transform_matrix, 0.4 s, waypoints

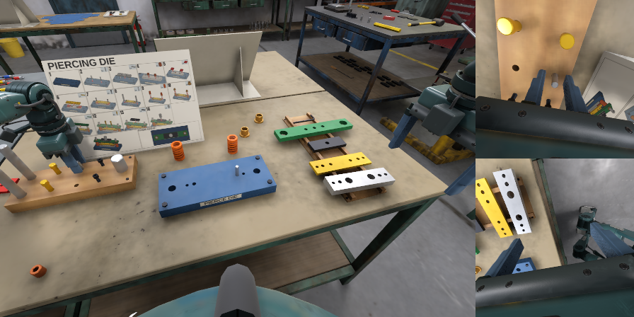R 388 -331 214, -1 0 -100, -97 -26 1, 110. L 549 453 51, 0 0 -100, 97 26 0, 30. Base. Head 0 43. Camera 112 0 482, 73 0 -68, 0 -100 0
right matrix: 0.259 -0.966 -0.005 0.388 -0.966 -0.259 -0.004 -0.331 0.003 0.006 -1.000 0.214; gripper: 0.110
left matrix: -0.261 0.965 -0.004 0.549 0.965 0.261 0.001 0.453 0.002 -0.004 -1.000 0.051; gripper: 0.030
base: 0.000 0.000 0.000
head: -0.001 0.752

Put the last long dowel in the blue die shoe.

left matrix: -0.261 0.965 -0.003 0.549 0.965 0.261 0.001 0.453 0.002 -0.002 -1.000 0.051; gripper: 0.000
